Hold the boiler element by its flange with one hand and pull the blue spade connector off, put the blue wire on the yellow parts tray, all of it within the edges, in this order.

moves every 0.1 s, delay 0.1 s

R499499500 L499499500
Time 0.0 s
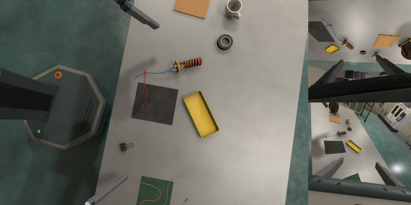C585 R495663201566561543571467438128e392665128 L508677345570568478513517598128e419685411

hold
R499500501500500500496
R499502506500501500500 L500500498499498501500
R500505514501503501491 L501502496497496503493
R501509526502505503500 L503504493494492507500
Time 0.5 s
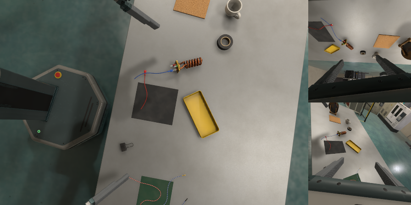C585 R495663201566561543571467438124e393665128 L508677345570568478513518598128e419685411

R503513536502507504491 L505506491491489510495
R504517545502508505500 L506508490490487512500
R505518549502509505492 L507509488489485513495e526495486
R504519552502509506500 L506510487488485514500e523486494
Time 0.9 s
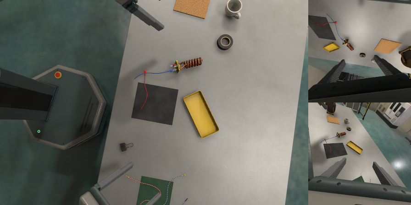C585 R497667211567563540568471433106e400668134 L510679343566573480500527596116e426685407

R504519552502510506491 L506509487488484514496e522482497
R504520553503510506500 L506509487488484514500e521483497
R504520553503510506491 L506509487488484513495e520486494
R504520552503510506500 L507509486488485513500e519487493
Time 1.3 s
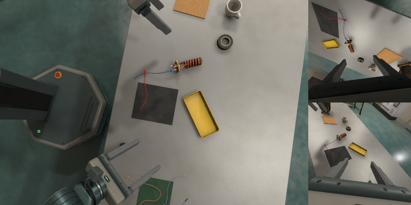C585 R498674229566567534562477425089e412673147 L512683338557580480478538590107e433681405

R503519552502509505492 L507509485488485513495e518489492
R503519552502509505500 L507508485488485514500e518494488
R503520552503509505491 L506508485488484514495e516493491
R503520552503510506500 L506508485488484514500e515496489
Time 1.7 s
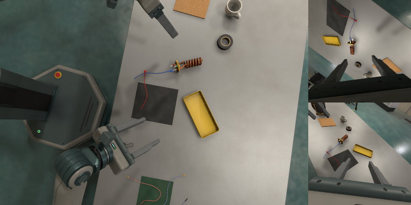C585 R500681247565570529554483418072e422677163 L515687334547585479456544578097e439677403

R504520552503510506491 L506508486488484513495
R504519552502510506500 L506508485488485513500e513501486
R503519552502510505491e520499550 L507508485488485513495e512498489
R503519552503510505500e519493547 L507508484488485514500e512499488
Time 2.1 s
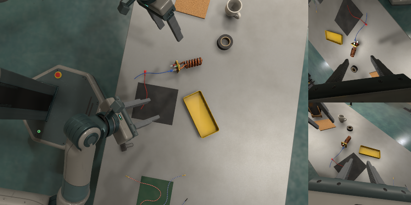C585 R502688264563574524546490412054e430681182 L518690329538589474436545562087e444676399

R503518552503509505492e520485542 L507507484488484514496
R503519552503509506500e518485544 L507507484488484514500
R503519551503509506494e518481544 L507507484488484513495
R504520548503509505500e515482542 L507507485488484513500
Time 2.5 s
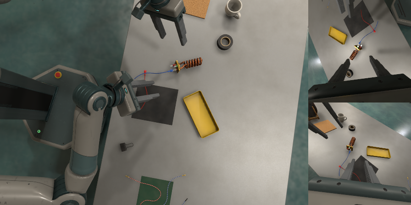C585 R503695282560577519536495407037e436677197 L521693324528590467419540542078e448677394

R505522542502508504500e513480535 L507507484488484513495
R507524532502506503500e509485527 L507507484488484513500
R509526521 L507507483488484513500
R509525512 L506508484488484514500
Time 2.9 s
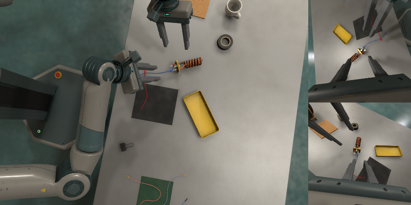C585 R505703297558580515527499404031e441671209 L524696319521589459407531521068e450680388

R508521505 L505509485488485514500
R505514503 L504511486488485514500
R502508501e501498501 L502514486488484513497
R500503500e502495500 L501515487488484513500
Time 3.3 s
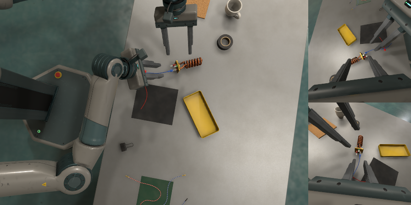C585 R509710300557581515525500403031e440672213 L526699314515585450401517500068e451684383

R500500499e502495499 L500516488489485513500
L500514489490487511500
L499512491492489509500
L499507494495492506500
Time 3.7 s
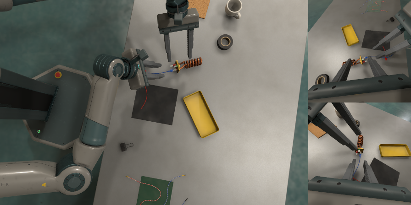C585 R509711301557581515526500403031e441671212 L527705310512580441402501481065e449690380

L499503496497495504500
hold
hold
hold
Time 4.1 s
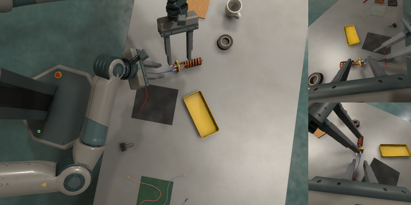C585 R509711301557581515526500403031e441671212 L527707309511578438404494474065e448692379

L499499500
hold
hold
R497498499 L498498500
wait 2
R498498499 L498498499
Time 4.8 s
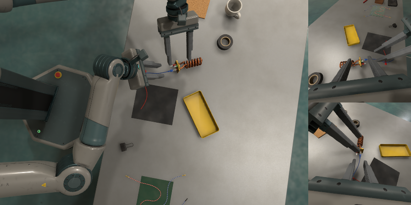C585 R509711300557581515526500403031e441671212 L527707309511578438404494474065e448692379

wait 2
R499499500500500500497 L498500498500500500497
R501501500 L499502497500500500474
R504507500500500500497 L499507493
R507512501500500500493 L500512490500500499481
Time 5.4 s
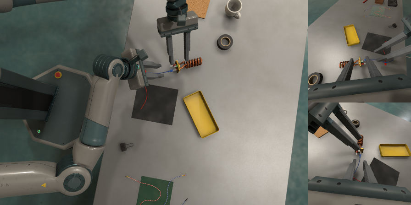C585 R509711301557581515526500403028e441671212 L526707309511578438404493474039e448692379

R509515501 L500516486
R509514502 L501517485
R508512501 L501516485
R507510501500500500496 L501515487
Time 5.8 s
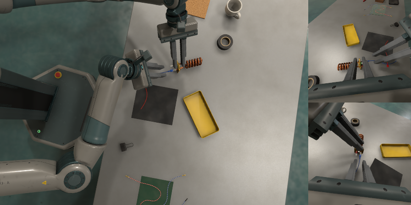C585 R512716301557581515526500403021e440673214 L527712305512578438404494474020e447695376

R505508500 L501513488
R504506501 L500511490
R502504500 L500507493
R501502500 L500503495
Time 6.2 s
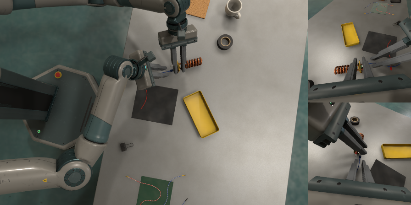C585 R514719302557581515526500403017e440673215 L528717301512578438404494474020e447697373

hold
hold
hold
L498498500500500500480
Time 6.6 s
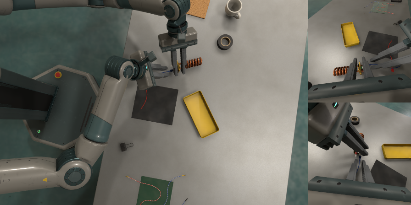C585 R515720302557581515526500403017e440674215 L528718300512578438404494474020e447697373

hold
hold
hold
hold
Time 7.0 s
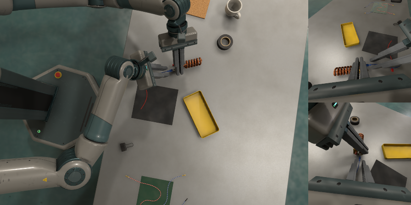C585 R515720302557581515526500403017e440674215 L528718300512577438404494474005e447697373

hold
R499499500
R499500500
R500502501
R501503501
R502505501501500500500e501498503
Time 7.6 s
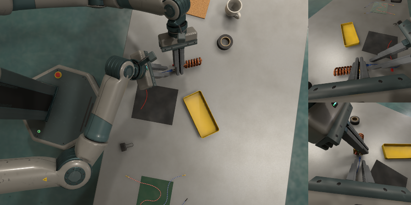C585 R515721302557581515526500403017e440674216 L528718300512577438404494474005e447697373

R503505501e502495502
Re504492501 L499499499
R501502500
Re504493501
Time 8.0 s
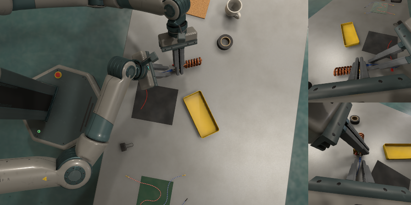C585 R516723303557581515526500403017e440673216 L528718300512577438404494474005e447697373

hold
hold
R499499499500500500483
hold
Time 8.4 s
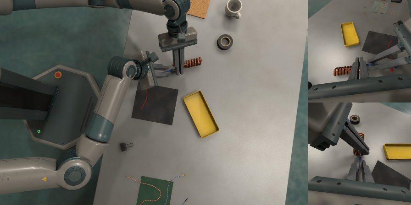C585 R516723303557581515526500403015e441671216 L528718300512578438404494474005e447697373

hold
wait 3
R496498498500498500500
R494498496500496500500
R492498495501493500500
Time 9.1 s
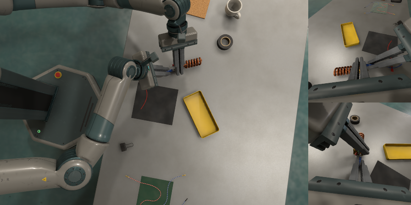C585 R516723302556581516526500404008e441671215 L528718300512577438404494474005e447697373

R491497495501493500500
R491498498500501500500 L501499501
R491498502499511500500
R491499505498515501500e501498525
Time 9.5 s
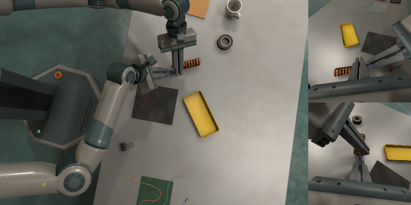C585 R515723301557580519530501405008e441671211 L527718299511577438404493475005e447697372

R492499505499512501500e503493520
R494498500500501501500e506486500
R495498496501490501500e504489481
R496498493501485501500e503491474
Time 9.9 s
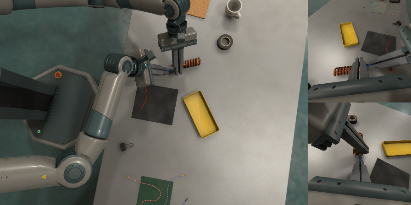C585 R515723303558581512520500402004e441670217 L527718300510577438403493475005e447697373

R496498493501486501500
R495498496500491501500
hold
hold
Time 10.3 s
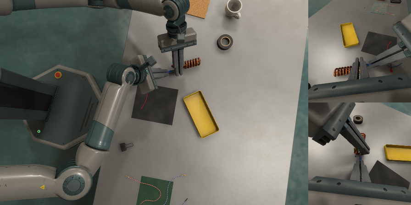C585 R515723301555581521534501406004e442668210 L527718299511577437404493474005e447697373

hold
hold
R495499501500507500500
R494499503499515500500
R494499505499517500500
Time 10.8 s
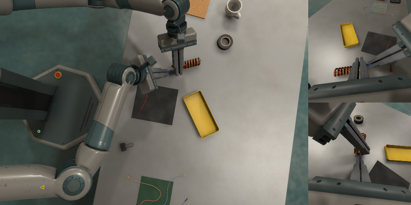C585 R515723301556581520533501406004e442667210 L527718299511577438404493475005e447697373

R494498505499513500500
R495498500500501501500
R496498496501490501500
R496498493501484501500
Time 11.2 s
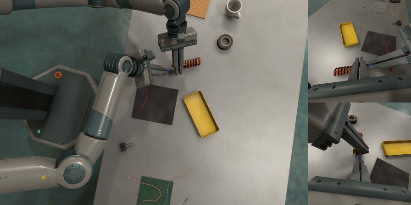C585 R514723303558580511519499402004e442668217 L527718300510578438403493475005e447697373

R496498494501487501500
R495498498500499501500
R494499503499511501500
R494499505498516500500
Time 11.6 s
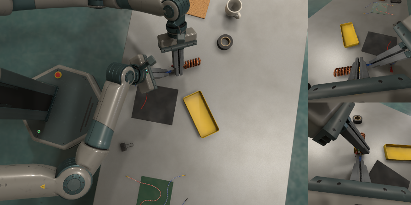C585 R515723301556581520532501405004e442668210 L527718299511577438404493474005e447697373

R494499505499513500500
R495498500500500500500
R495498495501489501500
R496498493501484501500
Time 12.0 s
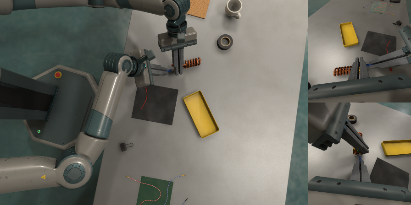C585 R514723303558581510518499402004e442668217 L527718300510578438403493475005e447697373

R495498494501487501500
R495498499500499501500
R494499503499511501500
R494499505499516500500
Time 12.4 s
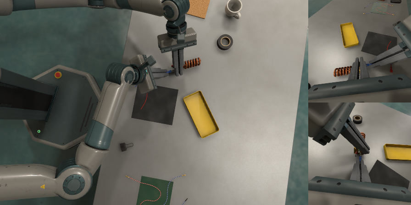C585 R514723301556580520532501405004e442668210 L527718299511577438404493474005e447697373

R494499504499513500500
R495499500500501500500
R495498495501489501500
R496498493501484501500
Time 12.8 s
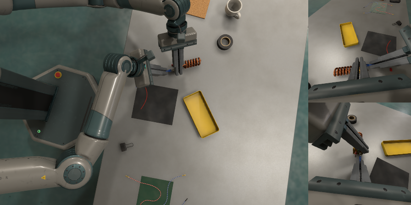C585 R514723302558580511518500402004e442669216 L527718300510578438403493475005e447697373

R495498494501487501500
R495499498500499501500
R494499503499511501500
R493499505498515500500
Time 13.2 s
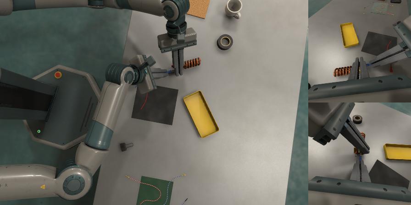C585 R514723301556580520532501405004e442668210 L527718299511577438404493474005e447697373

R494498505498514500500
R494498503499509500500
hold
hold
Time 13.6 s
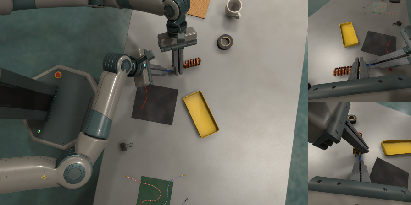C585 R514723302559580509517499401004e442669217 L527718300510578438403493475005e447697373

hold
R495499498501492501500
R496499495501485501500
R496499494502482501500
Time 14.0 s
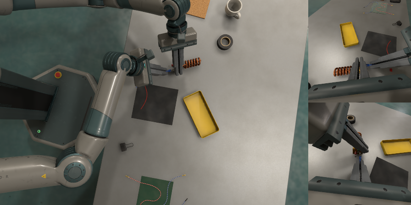C585 R514723302559580509517499401004e442669217 L527718300510578438403493475005e447697373

R496499494501486501500
R495499498500499501500
R493498503499510501500
R493498505498516500500
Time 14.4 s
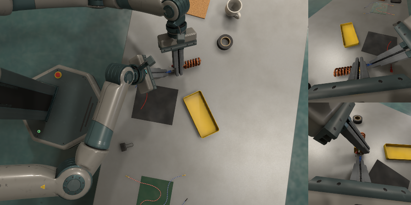C585 R514723301556580520532501405004e442668210 L527718299511577438404493474005e447697373

R493498504499513500500
R494499500500501500500
R496499496501489501500
R496499493501484501500
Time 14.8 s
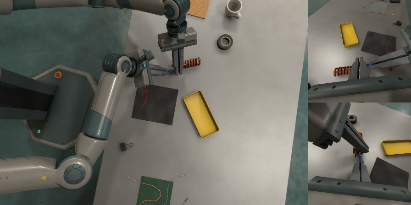C585 R514723302559580511518500402004e442669216 L527718300510577438403493475005e447697373

R496499493501486501500
R496499496500491501500
R496498498500496501500
hold
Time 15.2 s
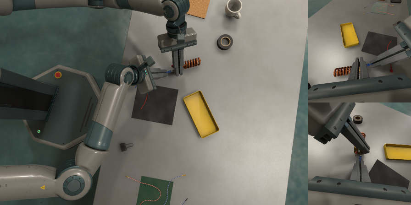C585 R514723301556580521534501406004e442669209 L527718299511577438404493474005e447697373

hold
R496499498
hold
R495499499499504500500
R494499502499512500500
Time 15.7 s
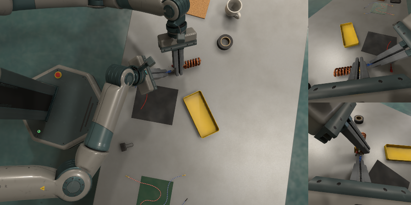C585 R514723301555580522535501406004e442668209 L527718299511577437404493474005e447697373

R493499504498516500500
R492499505499516501500e501499526
R493499502499507501500
R494499497500495501500
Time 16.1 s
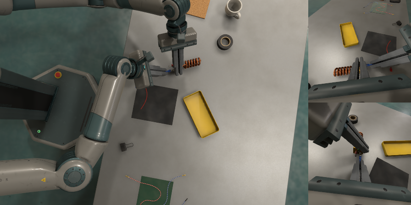C585 R513723302558580511519500402004e442669215 L527718300510578438403493475005e447697373

R495499494501486501500
R495498493501485501500
R496498494501489501500
R499498497501494500500
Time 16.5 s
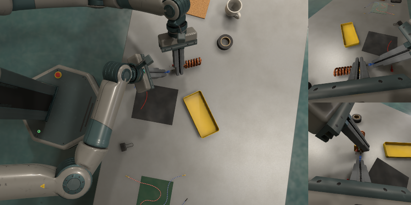C585 R512723301556581519531501405004e442668210 L528718300511577438404494474005e447697373

hold
hold
hold
hold
L499499500500500500513
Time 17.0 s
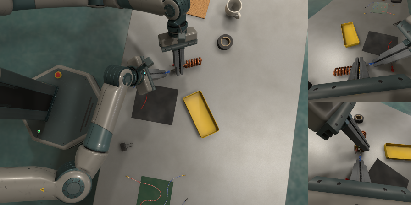C585 R513722300555581521535501406004e442668208 L528718300512577438404494474005e447697373

R498497499500499500500
R497491498499498500500
R496483496498497500500
R496470493497493499500 L498498499
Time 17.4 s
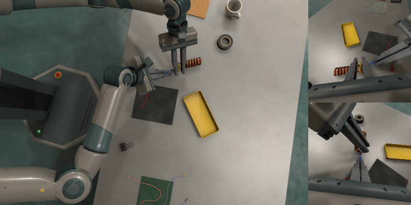C585 R512721300555581522536501407004e442667207 L528718300512577437404494474018e447697373

R498461490495489497500 L498497500
R503455487493484496500 L498494503
R507457485491481496500 L497489507
R512467485490479495500 L496481513
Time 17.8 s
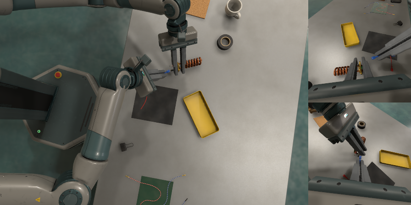C585 R512709297555580524548494412004e444660202 L528717300512577438404494474018e447697373

R515480486490479495500 L495474519500500500510
R517491486490478495500 L494467526
R519497485490478495500 L494462531500500500516
R519501486490478495500 L493457534
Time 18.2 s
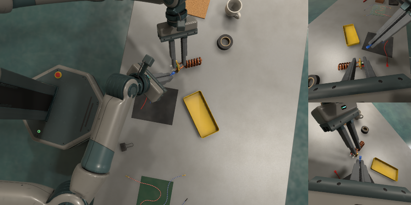C585 R518703292553580528567481428004e446650197 L527709307512577438404494474041e447694377

R520501486490478494500 L493455536500500500514e504479519
R520502486491479494500 L493455537e504477521
R520502486490478494500 L493457536500501500507e502469528
R519502485490478495500 L494463530e501470528
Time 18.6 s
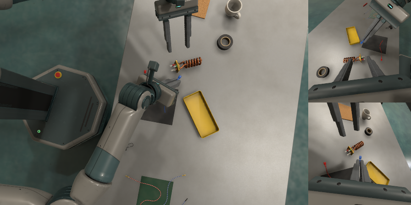C585 R525704288550581532581469450004e446646194 L525695320512577438404494474064e447687385

R519501486490478495500 L494471524
R519502486490479495500 L496482514
R520502486490479494500 L497490507
R520502485490478494500
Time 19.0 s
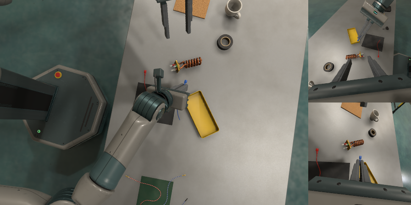C585 R532705283546582534588460476004e446644194 L523686327512577438403494475064e447679393

R520503484490478494500
R522505483490479494500
R524508483491480495500
R522509484492483496500
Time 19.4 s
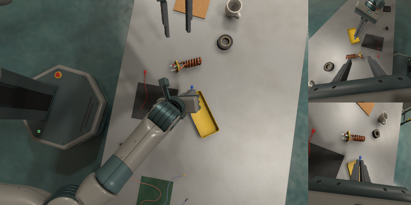C585 R540706278543583536588453503004e447643196 L523686328512577438403494475064e447678394

R519509486494486496500
R512506490496491497500
R506503494
hold
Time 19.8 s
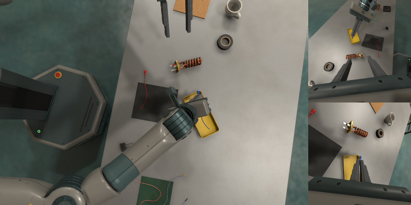C585 R546710274540584537585451520004e447645202 L523686328512577438403494475064e447678394

R499499499499500499500
hold
hold
hold
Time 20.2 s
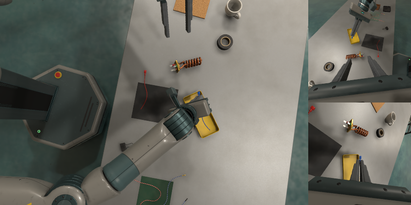C585 R547710274541584536584450521004e447645203 L523686328512577438403494475064e447678394

hold
hold
L498498499
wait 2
R498500499
R497503499
R497510499
R497518498
R498524496
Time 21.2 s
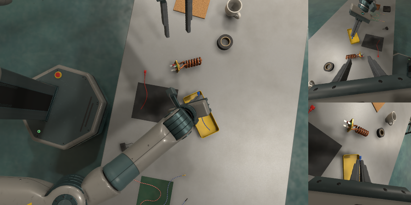C585 R546711274541584536584450521004e447646203 L523685328512577438403494475064e447678394

R499525495
R499521496
R498516498
R498509498
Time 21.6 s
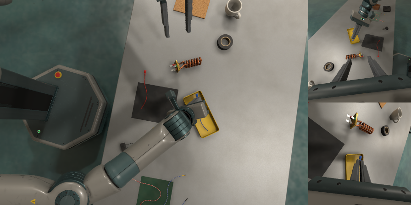C585 R546719273541584536584450521004e447651204 L523685327512577438403494475064e447678394

R498505499
hold
hold
hold
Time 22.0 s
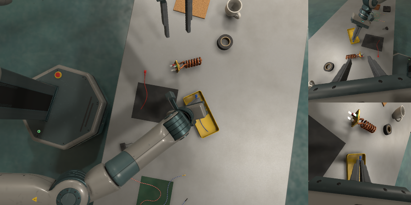C585 R546722273541584536584450521004e446652204 L523685328512577438403494475064e447678394

R498498499500500500512
hold
hold
hold
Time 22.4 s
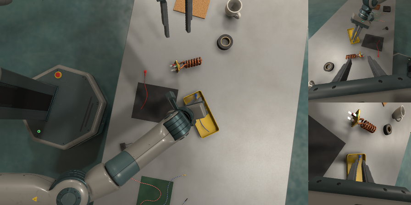C585 R546722273541584536584450521016e446652204 L523685328512577438403494475064e447678394

hold
hold
hold
hold
